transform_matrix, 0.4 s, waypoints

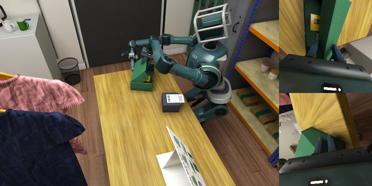R 572 -35 839, -16 79 -59, 1 -59 -81, 15. L 460 30 953, 29 -1 -96, 96 0 29, 45. Base. Camera 270 1274 1884, 14 -70 -70, -98 -17 -2
right matrix: 0.987 0.014 -0.163 0.572 0.139 -0.593 0.793 -0.035 -0.086 -0.805 -0.587 0.839; gripper: 0.015
left matrix: 0.002 0.956 0.293 0.460 1.000 0.001 -0.010 0.030 -0.010 0.293 -0.956 0.953; gripper: 0.045
base: 0.000 0.000 0.000

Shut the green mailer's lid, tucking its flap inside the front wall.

right matrix: 0.988 0.012 -0.154 0.571 0.131 -0.596 0.792 -0.032 -0.082 -0.803 -0.590 0.838
left matrix: 0.002 0.853 0.523 0.441 1.000 0.002 -0.007 0.030 -0.006 0.523 -0.853 0.918
